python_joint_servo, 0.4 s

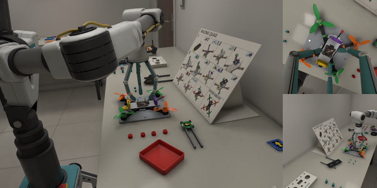R joints 109 37 -90 101 -84 96 -26, 526 -92 61, 1 -5 -100, 1 -100 5, 59, tips 0 -36 199, 31 18 200, -31 18 199. Torso joints 211. Base. Camera 468 -860 428, 7 90 -42, 99 -11 -8
arm.servo_j([1.910, 0.647, -1.571, 1.764, -1.464, 1.683, -0.457])
arm.gripper.move(0.059)
arm.move_thumb(0.000, -0.036, 0.199)
arm.move_index(0.031, 0.018, 0.200)
arm.move_middle(-0.031, 0.018, 0.199)
torso.move(0.211)
base.move(0.000, 0.000, 0.000)

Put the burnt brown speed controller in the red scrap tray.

arm.servo_j([1.887, 0.650, -1.581, 1.772, -1.486, 1.662, -0.463])
arm.gripper.move(0.058)
arm.move_index(0.031, 0.018, 0.199)
